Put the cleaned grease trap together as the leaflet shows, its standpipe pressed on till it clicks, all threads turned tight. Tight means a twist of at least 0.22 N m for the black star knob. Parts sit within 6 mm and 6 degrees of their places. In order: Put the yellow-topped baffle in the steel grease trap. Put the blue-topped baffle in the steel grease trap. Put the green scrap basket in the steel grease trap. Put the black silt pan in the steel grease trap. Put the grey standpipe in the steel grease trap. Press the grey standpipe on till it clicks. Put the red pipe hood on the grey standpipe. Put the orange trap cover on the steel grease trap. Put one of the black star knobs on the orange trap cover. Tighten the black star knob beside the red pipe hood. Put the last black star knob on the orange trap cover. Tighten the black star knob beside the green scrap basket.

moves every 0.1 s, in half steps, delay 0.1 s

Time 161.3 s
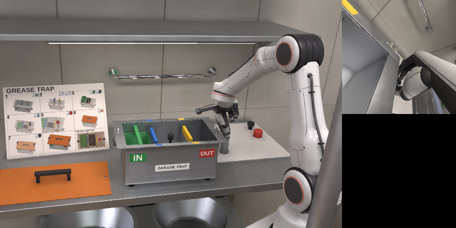C523 R569665599533594511494491599030t522540676i534592678m509591678r486557594l470555585e586549479

Rt500499500i500495500m500495500
Ri500493500m500499500
Rt500509498i499496499m500497499r500500499l500500499
Rt502521495i499494498m499494497r500500496l501500496
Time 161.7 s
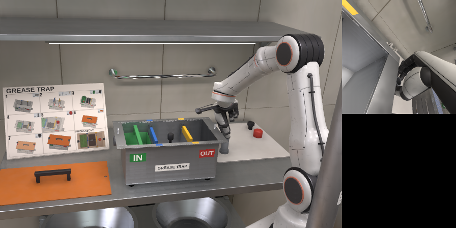C523 R569664599533594511494491599027t521539677i534587679m509588678r486557594l470555585e586549479

Rt502522494m499492496
Rt502519495i499492497r500500496l501501496
Ri498491497m500491496r500500496l501501496
Ri498490497r500500496
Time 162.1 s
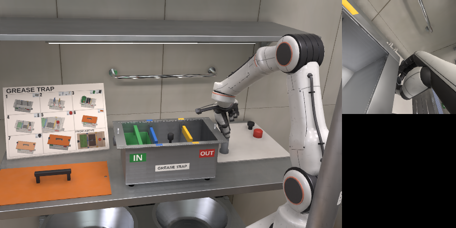C523 R569665599533594511494491599024t522543676i534589678m509588678r486557589l470556580e586549479

Rr500501496l500501497
Rr499501496l500501497
R501490498
R501476498r499501496l500501497
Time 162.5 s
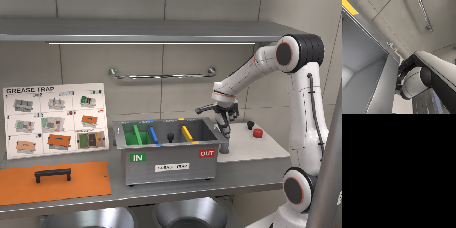C523 R569665599533594511494491599024t522543676i534589678m509588678r486558584l470558576e586549479

R501456498
R502442497r500501497l500501497
R499428490t501520494i498489497m499490496r500502498l500501498
R495410482500498500500t501523493i498488496m499489496
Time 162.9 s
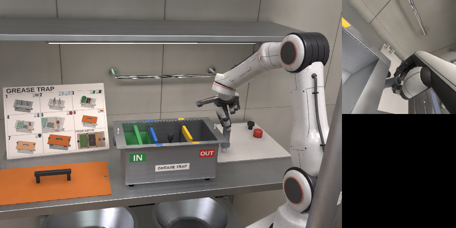C523 R569655599533594511494490599024t522543676i534589678m509588677r486559581l469559573e588547475

R489398466500496500500t501525493i498487496m499488496r500502499
R483390453500494500500
R476388443499492502500t502525492m500488495
R469390438498490503500
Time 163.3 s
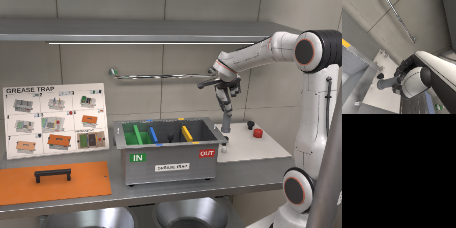C523 R565633591533594513490489599023t522544677i534588678m508587678r486561580l469559572e592543462

R449404440498490503500
R424424445498490503500
R404454446498492503500
R396484440498494503500
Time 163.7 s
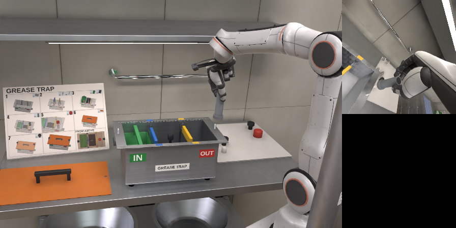C523 R552614579529594516483489598023t522544677i534588678m509587678r486561580l469559572e597542450

R408516436496494502500
R433548434496494502500
R468564447
R489564469
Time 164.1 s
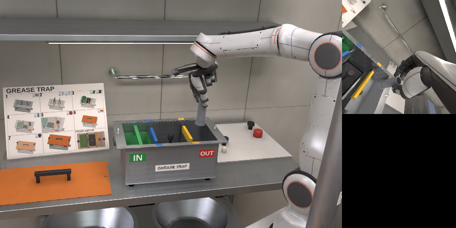C523 R535619566528595516479490597023t522544677i534588678m509587678r486561580l469559572e597542449

R501546488
R505524496499500502500
hold
R503498499
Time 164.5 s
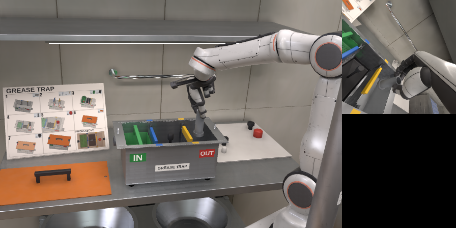C523 R535628563527595516479490597023t522544677i534588678m509587678r486561580l469559572e597542449

hold
R502506501
R502518501498500499500
R502532501497500498500
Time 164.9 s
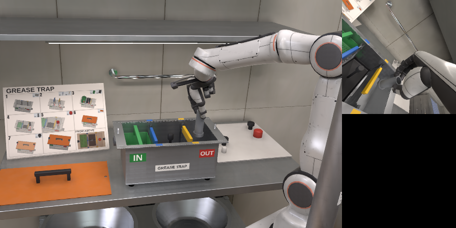C523 R535629564527595516479490597023t522544677i534588678m509587678r486561580l469559572e597542449

R502544501495500497500
R500556500t501525492
R500564500
R501566498
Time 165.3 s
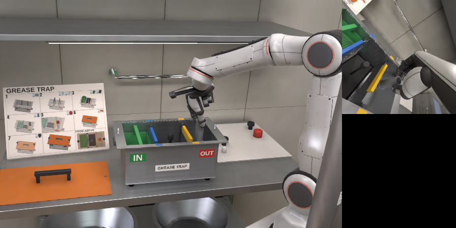C523 R535639564529595513479493597023t522544677i534588678m509587678r486561580l469559572e594542452

R501566498
R501558498
R503544499
R503528499
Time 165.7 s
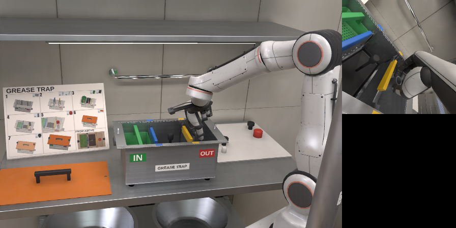C523 R535653564529595513479493597023t522544677i534588678m509587678r486561580l469559572e590543457

R501522498
R501516498
R501516498
R503516499
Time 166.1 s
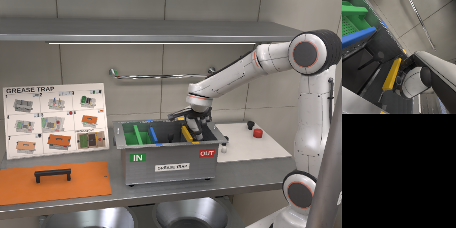C523 R535658564529595513479493597023t522544677i534588678m509587678r486561580l469559572e588543459

R503514499
R501508498
R501502498
hold
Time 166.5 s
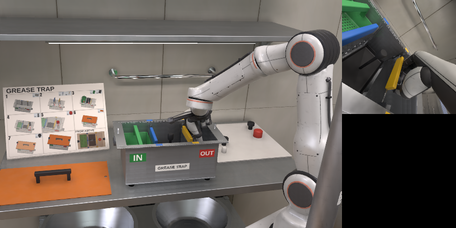C523 R535660564529595513479493597023t522544677i534588678m509587678r486561580l469559572e587543460

hold
R500498500501500498500t500512497i499493498m500494498
Rt501500500i500499500m500499500
R500496500t500499500i500501500m500501500
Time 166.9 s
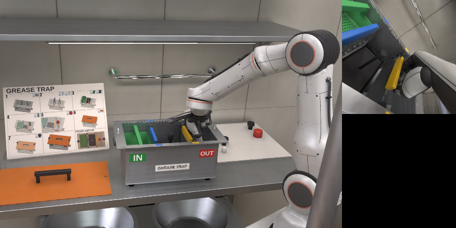C523 R535660564529595514479492597024t522543677i534588678m509587678r486561580l469559572e587543460

R503494499t500499500i500502500m500502500
R503484499499500502500t500499500i500503500m500503500
R503474499498500503500t500506499i500497499m500497499r500497514l501496512
R503468495497498505500t500516496i499491498m500492497r500497511l501497510
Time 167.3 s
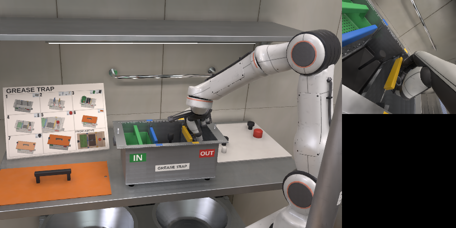C523 R535658564528595513479493598029t522541677i534591678m509590678r486560580l469559572e588543459

R507472490t501523494i498487497m500489496r500499504l501499504
R508482491498500503500t501512496i499493498m500495498l501501496
R507494493498500503500t501507498i499496499m500496499l501501497
Rt499487504i501505502m500504503r500499507l500499506
